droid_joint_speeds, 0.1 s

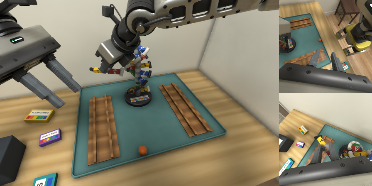R joints 122 26 -114 104 -87 41 37, 503 11 218, 46 45 -77, 70 -71 0, 23. L joints 83 44 -57 109 -55 94 -46, 336 86 261, -31 -53 -79, -86 50 0, 37. Torso joints 329. Base. Head -12 42. Camera 122 -18 429, 73 -16 -66, -21 -98 0

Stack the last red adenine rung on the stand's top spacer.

[0.36, 0.18, 0.15, -0.10, 0.29, 0.48, 0.10, 1.00, 0.00, 0.00, 0.00, 0.00, 0.00, 0.00, 0.00, 0.66, 0.000, 0.000, 0.000, 0.00, 0.00, 0.00]
